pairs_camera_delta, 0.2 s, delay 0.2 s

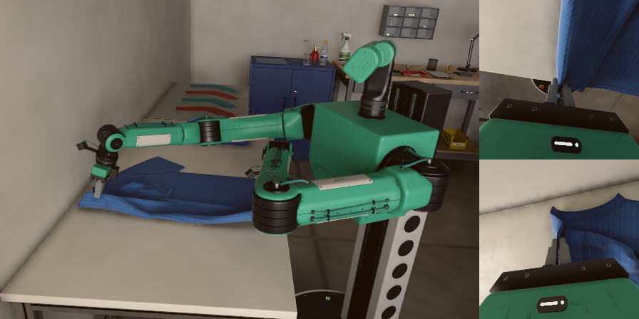R -476 114 1329, -33 87 36, 3 -37 93, 4. L 124 169 1291, 1 92 40, 4 -40 91, 7. Base. Camera 731, 5 -91 -40

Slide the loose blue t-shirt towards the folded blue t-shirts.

R: position x=+4 y=-43 z=-10 rotation rx=-6.1 ry=+0.9 rz=+0.6 grip=-3 | L: position x=+3 y=-49 z=+6 rotation rx=-0.1 ry=+2.0 rz=-1.6 | base forward=+0 left=+0 turn_left=+0.0
